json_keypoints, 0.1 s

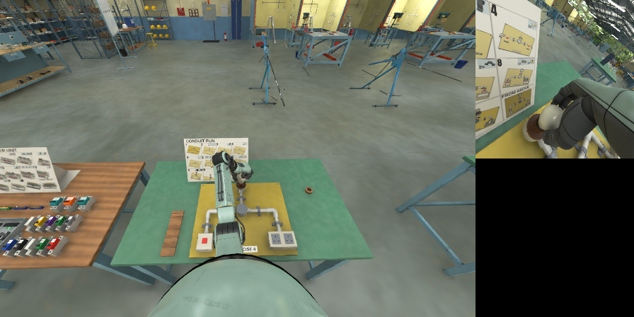R 718 -23 118, 0 0 -100, 42 -91 0, 48, tips 19 22 149, 30 90 150, 8 88 150, -13 52 68. Base. Head 0 45. Camera 112 0 891, 71 0 -71, 0 -100 0
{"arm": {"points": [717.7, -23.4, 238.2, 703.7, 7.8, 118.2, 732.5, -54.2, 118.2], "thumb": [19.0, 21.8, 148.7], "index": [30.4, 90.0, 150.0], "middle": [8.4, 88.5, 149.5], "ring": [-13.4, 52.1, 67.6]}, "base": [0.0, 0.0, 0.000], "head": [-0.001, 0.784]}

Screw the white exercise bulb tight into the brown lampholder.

{"arm": {"points": [717.5, -23.5, 238.8, 706.7, 1.1, 118.8, 729.4, -47.7, 118.8], "thumb": [20.1, 27.8, 147.7], "index": [30.4, 86.0, 149.0], "middle": [8.4, 86.5, 148.5], "ring": [-13.3, 52.2, 67.6]}, "base": [-0.1, 0.0, 0.000]}
